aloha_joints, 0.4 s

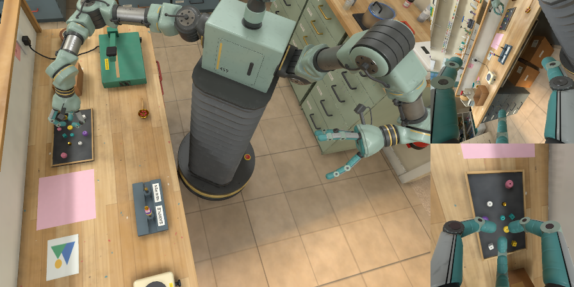R joints 60 80 -65 100 -129 82 -93, 477 -522 101, 33 -5 -94, 0 -100 6, 24, tips 0 -20 132, 17 10 132, -17 10 132. L joints 148 12 111 117 7 132 29, 329 351 382, 38 -79 -49, -89 -18 -41, 142, tips 0 82 147, 71 -41 147, -71 -41 147. Torso joints 437. Base. Camera 801 125 1037, -47 -9 -88, -39 92 11
[2.578, 0.208, 1.931, 2.047, 0.130, 2.310, 0.498, 1.00, 0.000, 0.082, 0.147, 0.071, -0.041, 0.147, -0.071, -0.041, 0.147, 1.045, 1.397, -1.135, 1.749, -2.252, 1.428, -1.620, 0.17, 0.000, -0.020, 0.132, 0.017, 0.010, 0.132, -0.017, 0.010, 0.132, 0.437, 0.000, 0.000, 0.000]

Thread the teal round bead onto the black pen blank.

[2.578, 0.208, 1.932, 2.047, 0.130, 2.311, 0.498, 1.00, 0.000, 0.082, 0.147, 0.071, -0.041, 0.147, -0.071, -0.041, 0.147, 1.022, 1.409, -1.150, 1.733, -2.259, 1.419, -1.616, 0.17, 0.000, -0.019, 0.132, 0.018, 0.010, 0.133, -0.018, 0.010, 0.133, 0.437, 0.000, 0.000, 0.001]
